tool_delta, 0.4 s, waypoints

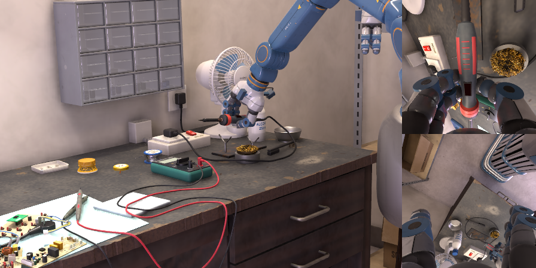R 494 187 1967, 0 100 0, -29 0 -96, 115, tips 0 -72 116, 15 70 117, -15 70 117. L 92 377 1899, -44 84 32, 53 53 -67, 17, tips 0 20 115, 15 -20 117, -15 -20 117. Camera 500, -1 22 98, 100 3 0

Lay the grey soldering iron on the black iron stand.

R500500500500500500500 L554461551501476515485t500486492i499514493m499513493
